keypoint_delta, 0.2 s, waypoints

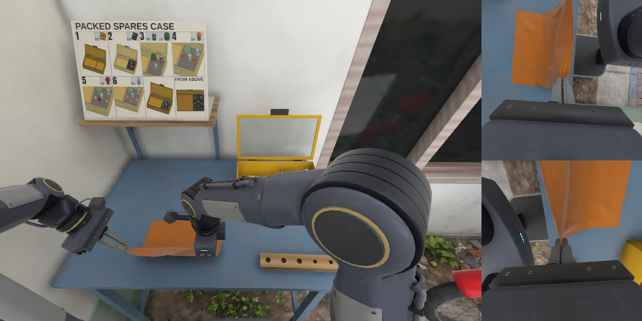R -83 569 264, 0 100 -4, 0 4 100, 2. L -328 545 265, 48 87 -4, 0 -5 -100, 2. Base. Head 0 41. Camera 697, 0 66 75, 100 0 0

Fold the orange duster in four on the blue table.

R500500499500499506500499497 L500500500500500495500501504 B500500500
